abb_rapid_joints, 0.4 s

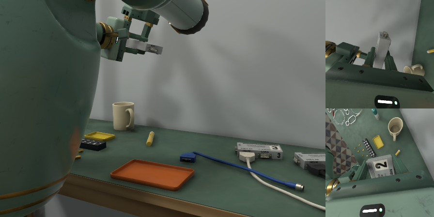R joints 85 6 -45 65 118 -132 36, 588 -16 318, 1 37 -93, 88 -44 -17, 64. L joints 47 8 -55 115 9 -76 144, 549 -65 307, 88 -44 -18, -8 23 -97, 27. Torso joints 296. Camera -357 -458 311, 92 33 -19, 34 -94 0
T_ROB_R: MoveAbsJ [85.0,5.6,-44.7,65.2,118.4,-132.1,36.2], vmax, fine, tool0;
T_ROB_R: g_MoveTo 64.4;
T_ROB_L: MoveAbsJ [46.5,7.7,-54.9,115.1,9.4,-75.7,144.4], vmax, fine, tool0;
T_ROB_L: g_MoveTo 26.6;
Set_torso [295.9];

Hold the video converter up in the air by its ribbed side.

T_ROB_R: MoveAbsJ [85.1,5.7,-44.9,65.2,118.5,-132.3,36.4], vmax, fine, tool0;
T_ROB_R: g_MoveTo 84.4;
T_ROB_L: MoveAbsJ [46.5,7.6,-54.9,115.2,9.4,-75.8,144.3], vmax, fine, tool0;
T_ROB_L: g_MoveTo 0.0;
